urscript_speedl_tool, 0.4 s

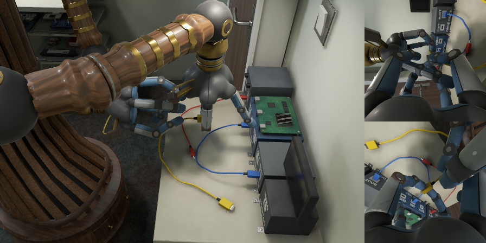R 62 577 600, 0 100 0, 5 0 100, 5, tips 0 -12 162, 130 0 170, 2 13 162, -123 0 175. L -10 533 604, 100 9 -3, -8 71 -70, 38, tips 0 29 179, 29 0 179, 0 -29 179, -29 0 179. Camera 679, 0 69 72, 100 0 0

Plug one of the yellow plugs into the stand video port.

speedl(in_tool([0.001, 0.000, -0.001, 0.00, 0.00, 0.00]), a=5) # right
rq_move(255) # right
set_thumb([0.000, 0.000, 0.000]) # right
set_index([0.000, 0.000, 0.000]) # right
set_middle([0.000, 0.000, 0.000]) # right
set_ring([0.000, 0.000, 0.000]) # right
speedl(in_tool([-0.044, 0.045, 0.074, 0.00, 0.00, 0.00]), a=5) # left
rq_move(221) # left
set_thumb([0.000, -0.009, 0.000]) # left
set_index([-0.010, 0.000, 0.000]) # left
set_middle([0.000, 0.010, 0.000]) # left
set_ring([0.008, 0.000, 0.000]) # left
